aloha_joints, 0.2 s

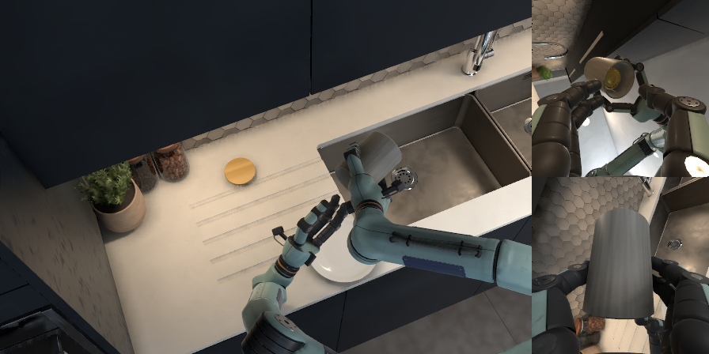R joints -70 47 -26 81 -84 78 -132, 644 111 1247, 80 -39 -46, -58 -28 -76, 85, tips 0 -55 176, 15 54 178, -15 51 178. L joints 35 47 13 105 39 133 -25, 606 218 1191, 26 -71 66, -22 62 75, 60, tips 0 42 176, 15 -40 178, -15 -40 178. Torso joints 517. Camera 20 539 2460, 49 -14 -86, -37 -93 -6
[0.605, 0.825, 0.233, 1.831, 0.687, 2.316, -0.437, 0.39, 0.000, 0.042, 0.176, 0.015, -0.040, 0.178, -0.015, -0.040, 0.178, -1.220, 0.828, -0.453, 1.410, -1.460, 1.362, -2.312, 0.56, 0.000, -0.055, 0.176, 0.015, 0.054, 0.178, -0.015, 0.051, 0.178, 0.517]

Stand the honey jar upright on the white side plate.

[0.578, 0.817, 0.228, 1.839, 0.717, 2.304, -0.433, 0.39, 0.000, 0.042, 0.177, 0.015, -0.040, 0.178, -0.015, -0.040, 0.178, -1.263, 0.908, -0.508, 1.369, -1.515, 1.441, -2.357, 0.46, 0.000, -0.023, 0.171, 0.015, 0.026, 0.174, -0.015, 0.025, 0.174, 0.517]
